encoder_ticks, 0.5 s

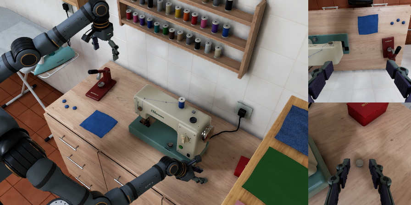R joints 12 38 71 15 -46 -149, 594 -578 58, 58 -40 -71, -56 -83 1, 42. L joints 106 -23 11 7 -115 25, 607 -27 472, 0 0 -100, 0 100 0, 106. Torso joints 749. Camera -55 -854 1282, 52 44 -73, 64 -77 -1
2184,2485,2853,2223,1525,358,42,3256,1787,2170,2126,734,2333,106,749

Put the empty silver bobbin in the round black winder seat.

2189,2478,2848,2215,1527,356,42,3256,1787,2170,2126,734,2333,106,749
